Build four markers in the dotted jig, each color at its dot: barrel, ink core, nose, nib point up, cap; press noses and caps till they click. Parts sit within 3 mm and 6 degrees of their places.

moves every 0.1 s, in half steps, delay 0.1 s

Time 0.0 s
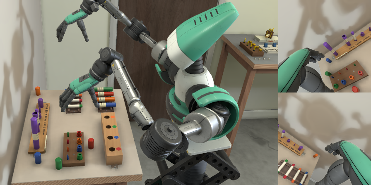C530 R434629577500600500402500479096t515488623i521606624m504606625r487607622l472604602e502632634 L458654485499600500598501522096t515512623i521394624m504394625r487393622l472396602e525637423

hold
B499498502
B495492507
B491484514
B486476521
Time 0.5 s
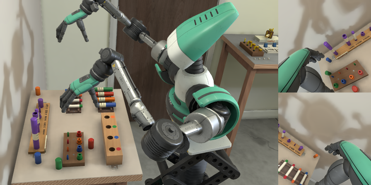C530 R434629576500600501402500478096t515488623i521606624m504606625r487607622l472604602e502632634 L458654485500600501597500523096t515512623i521394624m504394625r487393622l472396602e527637424

B483469528
B479463533
B477459537
R500500502 B476456539
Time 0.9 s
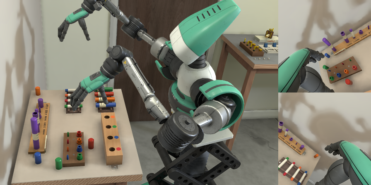C530 R436629580499600500405500470096t515488623i521606624m504606625r487607622l472604602e499632641 L467654490499600500595500531096t515512623i521394624m504394625r487393622l472396602e539637433

B476455540
B476455540
B476458538
B478462534
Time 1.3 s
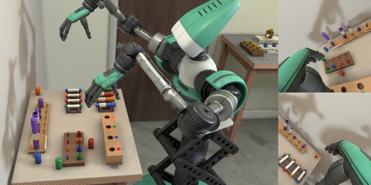C530 R437629584499600500409500460096t515488623i521606624m504606625r487607622l472604602e492632652 L478654498499600500591501541096t515512623i521394624m504394625r487393622l472396602e555637450

B481467529
B485473524
B489481518
B494489510
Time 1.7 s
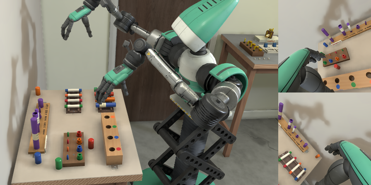C530 R437629587499600500412499453096t515488623i521606624m504606625r487607622l472604602e487632659 L486654505499600500588501548096t515512623i521394624m504394625r487393622l472396602e567637463

hold
L501500494
hold
hold
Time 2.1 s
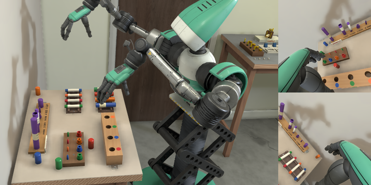C530 R437629587500600500413500452096t515488623i521606624m504606625r487607622l472604602e486632661 L486654505499600500587500549096t515512623i521394624m504394625r487393622l472396602e569637466

hold
hold
hold
hold
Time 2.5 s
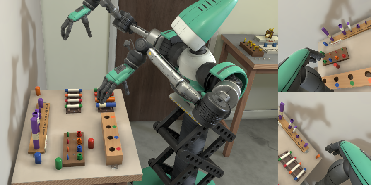C530 R437629587499600500413500452096t515488623i521606624m504606625r487607622l472604602e486632661 L486654506499600500587501549096t515512623i521394624m504394625r487393622l472396602e569637466

hold
Li499500500m500505500r500501500
Li497500500m500529496r500518501l500505503
Li496500500m501554477r501548490l503533506
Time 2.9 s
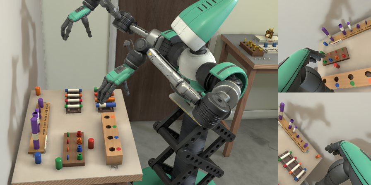C530 R437629587499600500413500452096t515488623i521606624m504606625r487607622l472604602e486632661 L486654505499600500587500549096t515512623i521394624m504397625r488394622l472396602e569637466

Li495500500m502553460r502563461l507560489
Lm502532455r502545449l507558460
Lr501518457l502530454
Ll501506469
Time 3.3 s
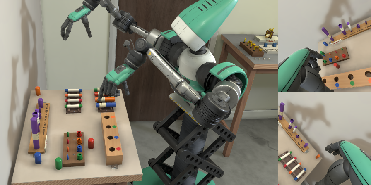C530 R437629587499600500413500452096t515488623i521606624m504606625r487607622l472604602e486632661 L486654505499600500587500549072t515512623i515395624m506456578r490460574l478463572e569637466

Lm500500496r501500494l501499491
Lr501500498l501500498
Ll501500498
Lr500500499
hold
Ri499500500m500496500 Ll500500499
Ri497500500m500476497r500484501l500495502
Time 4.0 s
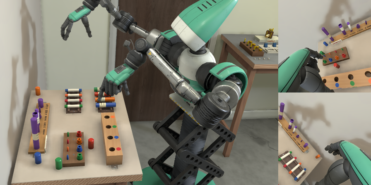C530 R437629587499600500413500452096t515488623i521606624m504606625r487607622l472604602e486632661 L486654505499600500587500549072t515512623i515395624m506456574r490460566l479461560e569637466

Ri496500500m501449480r500456492l502471507
Ri495500500m502445456r502438465l506442491
Rm502465456r503452448l507441463
Rm501487473r502478457l505467455
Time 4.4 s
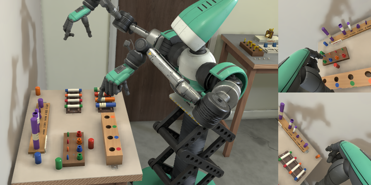C530 R437629587499600500413500452074t515488623i516605624m505549594r488550601l475558604e486632661 L486654505499600500587500549072t515512623i515395624m506456574r490460566l479461560e569637466

Rl501493466
Rm500499495r500500495l500500489
Rr500500498l501500498
Rr500500498l500500498
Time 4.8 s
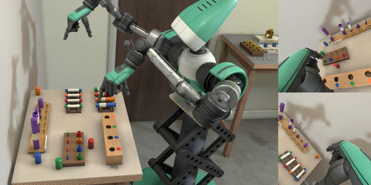C530 R437629587499600500413500452072t515488623i515605624m506543576r490540569l479539562e486632661 L486654505499600500587500549072t515512623i515395624m506456574r490460566l479461560e569637466

Rr500500498l500500498
Rr500500498l500500498
hold
hold
hold
Rr500501499
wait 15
L508492485498508500500t500496501i500509502
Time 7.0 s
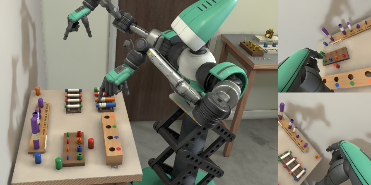C530 R437629587499600500413500452072t515488623i515605624m506544574r490540566l479539560e486632661 L486654505499600500587500549072t515512623i515395624m506456574r490460566l479461560e569637466

L516486466498518500500t500491502i500515502
L526486447496526500500t500489501i500516501
L533490434496532500500t500487500i500512500
L536492426496536502500t500490500i500511500
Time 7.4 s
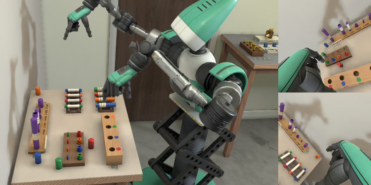C530 R437629587500600500413500452072t515488623i515605624m506544574r490540566l479539560e486632661 L491652496499600497594502534051t515500625i515412625m506456574r490460566l479461560e579640462

L538494421496540502500t500489500i500512500
L539498419494540501500t500488500i500512500
L541498419494540501500t500489500i500512500e577516486
L539498419494540501500t500490500i500505500e569512490
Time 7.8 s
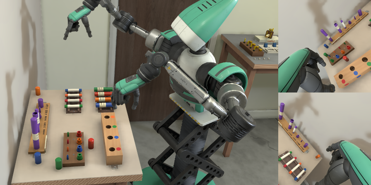C530 R437629587500600500413500452072t515488623i515605624m506544574r490540566l479539560e486632661 L499651480497600494600503507030t515486625i515426626m506456574r490460566l479461560e594644458

L539500417494540501500t500491500i500506500e562510495
L539502417494540501500t500490500
L541502417494540503500t500499499i500505499r500500499
L541508419494540501500t500495499i501509498m500500498r500500498l500499498
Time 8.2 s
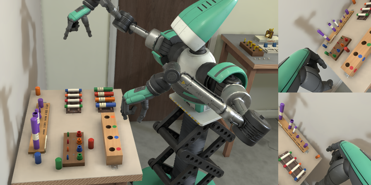C530 R437629587499600500413500452072t515488623i515605624m506544574r490540566l479539560e486632661 L506651465495600492598504482018t515477625i515431626m506456574r490460566l479461560e603645457

L539506417492542501500t500497500i500501500m500500501r499500500l500499500
L537508417494542501500t500496500i500502500m500501500r499500500
L537510419494540501500t500493499i500505499m500500498r500500498l500500499
L539514419494540501500t499500500i500499500m500500501r501500500l500501500
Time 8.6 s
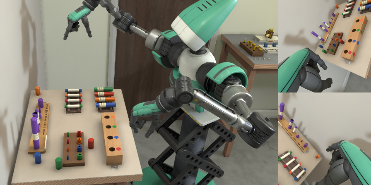C530 R437629587500600500413500452072t515488623i515605624m506544574r490540566l479539560e486632661 L514653448491599490589504455013t515474624i516435625m506457574r490460566l479460559e608647458

L540516421492540501500i499496501m500500501r500500501
L533520430494536501500t500503501
L526522443494530501500
L518524462496524500500
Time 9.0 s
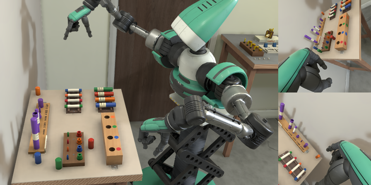C530 R437629587499600500413500452072t515488623i515605624m506544574r490540566l479539560e486632661 L522657433487599489574502433014t515474624i515433626m506457574r490460566l478461559e606648457

L512522477496516500500
L505514489498508500500
hold
hold
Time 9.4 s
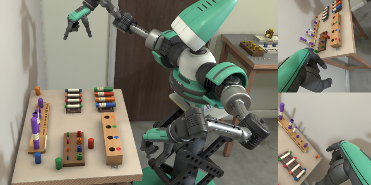C530 R437629587499600500413500452072t515488623i515605624m506544574r490540566l479539560e486632661 L524660429485598489567502426015t515474625i515433626m506457574r490460566l478461559e604649457

hold
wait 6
R502500498498500498500
R505502491493502495500
R508506485487504491500
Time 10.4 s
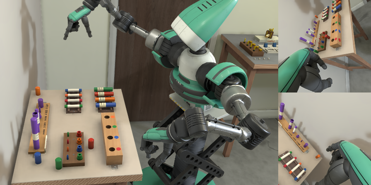C530 R438629586500600499412500452072t515488623i515605624m506544574r490540566l479539560e486633661 L524660429485598488567501426015t515474625i515433626m506457574r490460566l478461559e604649457

R510508481482504486500
R514510476478506480500
R519510470471508475500
R522508465467510471500
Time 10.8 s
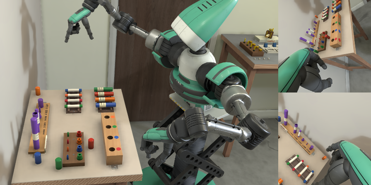C530 R440631582509599488411503454072t515488623i515605624m506544574r490540566l479539560e485634661 L524660429485598488567501426015t515474625i515433626m506457574r490460566l478461559e604649457

R526506463464510464500
R530500461459514458500
R532496458456516450500e501516510
R534488458455518443500e506514515
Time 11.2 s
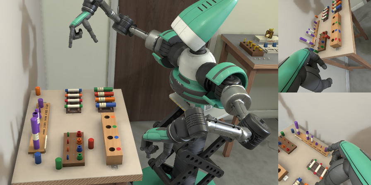C530 R447632573533585459410516460072t515488623i515605624m506544574r490540566l479539560e485638663 L524660429485598488567501426015t515474625i515433626m506457574r490460566l478461559e604649457

R534480460454522433500e503518510
R530470464454524425500e503524512 Le502494500
R525460471453524417500
R518450478452526409500
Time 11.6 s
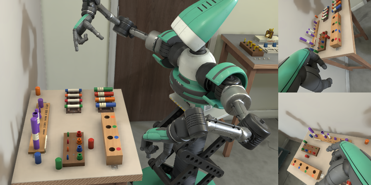C530 R454627564555551434417542463072t515488623i515605624m506544574r490540566l479539560e486641665 L524660429486598489567501426015t515474625i515433626m506457574r490460566l478461559e604649457

R509444487455526398500
R498440496456524390500
R483436506459520382500
R470436517460518374500
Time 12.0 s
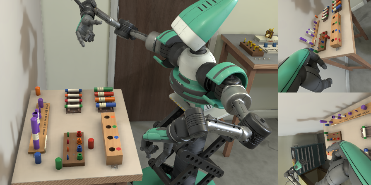C530 R456613560554486417453577456072t515488623i515605624m506544574r490540566l479539560e488646668 L524660429485598489567501426015t515474625i515433626m506457574r490460566l478461559e605648457

R455438527459512366500
R442442541458508360500
R433448550458502360500
R430454558457498362500
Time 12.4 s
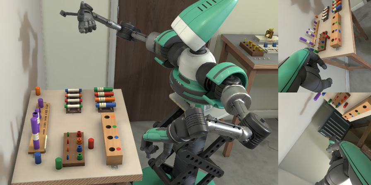C530 R443597567496431428532568433072t515488623i515605624m506544574r490540566l479539560e492650674 L524660429485598489567501426015t515474625i515433626m506457574r490460566l478461559e605648457

R430462560453494366500
R433468564452494372500
R437476565450496379500
R441482567451500387500
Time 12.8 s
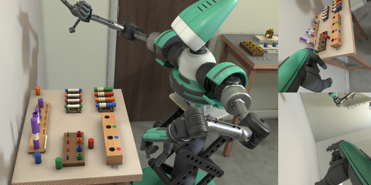C530 R428591578442440445566504425072t515488623i515605624m506544574r490540566l479539560e495651677 L524660429485598489567501426015t515474625i515433626m506457574r490460566l478461559e605648457

R449492564456506394500
R458498559463512403500
R472502553473518416500
R483508546484522431500
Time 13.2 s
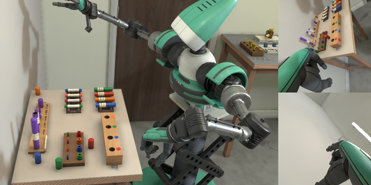C530 R415591593408491462534434433072t515488623i515605624m506544574r490540566l479539560e502648684 L524660429485598488567501426015t515474625i515433626m506457574r490460566l478461559e605648457

R492516537495522440500
R497526530504520443500
R501540524508518445500
R504562514514512442500
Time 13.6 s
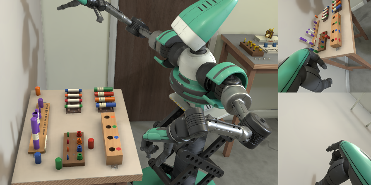C530 R413596600407525474498425434072t515488623i515605624m506544574r490540566l479539560e503646685 L524660429485598488567501426015t515474625i515433626m506457574r490460566l478461559e605648457

R506584503517504438500e480502482
R513604491521496431500e473504477
R524622479522488425500e469508471 L500500500
R537628472522480423500e468506469
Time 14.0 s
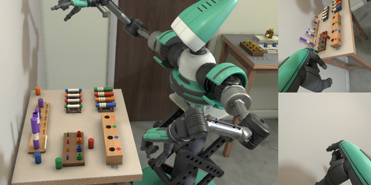C530 R415614602426565483466441426072t515488623i515605624m506544574r490540566l479539560e500646682 L524661429486598488567501426015t515474625i515433626m506457574r490460566l478461559e604649457

R553632468524472421500e468512469
R569622466522464421500e466514464
R577612469520460423500e466520462
R580592475516458430500
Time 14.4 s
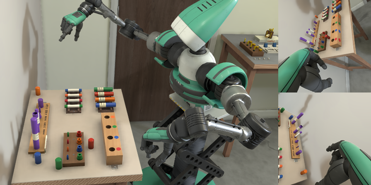C530 R427641596473595487459476412072t515488623i515605624m506544574r490540566l479539560e493648676 L524660429485598488567501426015t515474625i515433626m506457574r490460566l478461559e604649457

R579574483513456436500
R575554490508456443500
R568540495504460449500
R558530500503464455500
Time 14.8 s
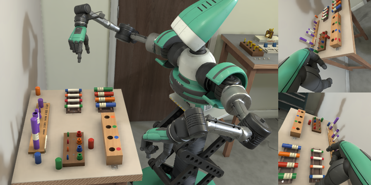C530 R447658592525597497486500401072t515488623i515605624m506544574r490540566l479539560e487653668 L524660429485598488567501426015t515474625i515433626m506457574r490460566l478461559e605648457

R549520505502466462500
R541514506500470466500
R531508507499474472500
R525506505500480480500
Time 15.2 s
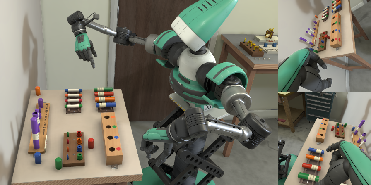C530 R457661593547588505507502400072t515488623i515605624m506544574r490540566l479539560e485656665 L524660429485598488567501426015t515474625i515433626m506457574r490460566l478461559e605648457

R517502504498486486500
R510500503499490490500
R504500504
hold
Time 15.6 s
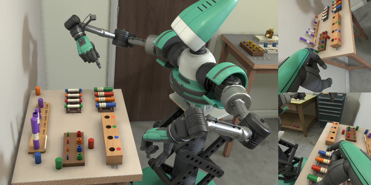C530 R461662595556582511519500402072t515488623i515605624m506544574r490540566l479539560e484657662 L524660429485598488567501426015t515474625i515433626m506457574r490460566l478461559e605648457

hold
hold
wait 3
R502520500t500505502i500490502
R502542500t500510502i500484502
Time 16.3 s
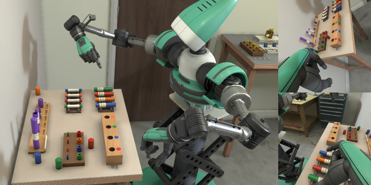C530 R461662595556582511519500402072t515488623i515605624m506544574r490540566l479539560e484657662 L524660429485598488567501426015t515474625i515433626m506457574r490460566l478461559e605648457

R502564500t500511501i500484501
R500574500t500512500i500489500
R500584500t500510500i500489500
R500588500t500511500i500488500
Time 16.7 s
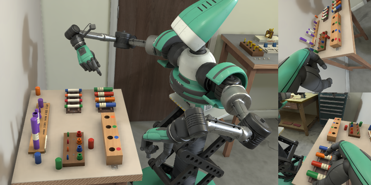C530 R461678594556582511519500402046t515503625i515585626m506544574r490540566l479539560e487662665 L524660429485598488567501426015t515474625i515433626m506457574r490460566l478461559e605648457

R500584500t500511500i500489500
R500570500t500510500i500489500
R500552500t500510500i500495500
R500538500t500509500i500496500
